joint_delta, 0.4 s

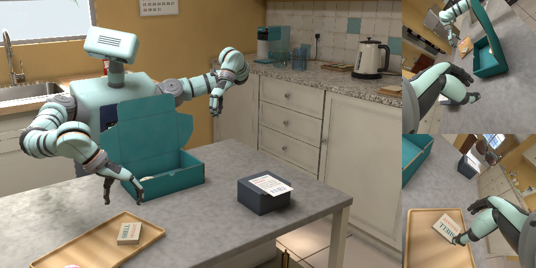R joints 93 49 -42 50 125 -97 -13, 704 -216 115, -1 0 -100, 48 88 0, 68, tips 13 -1 105, 18 79 106, 3 79 106. L joints 73 95 -25 117 145 -87 15, 459 244 206, 0 0 -100, -51 86 0, 26, tips 13 -20 104, 18 -58 105, 3 -58 105. Torso joints 128. Base. Camera 1550 -487 605, -80 49 -34, 53 85 -3

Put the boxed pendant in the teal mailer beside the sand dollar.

R502491497491478521498501m500500500 L499500500500500501499501t500500500i500500500m500500500 B500500500
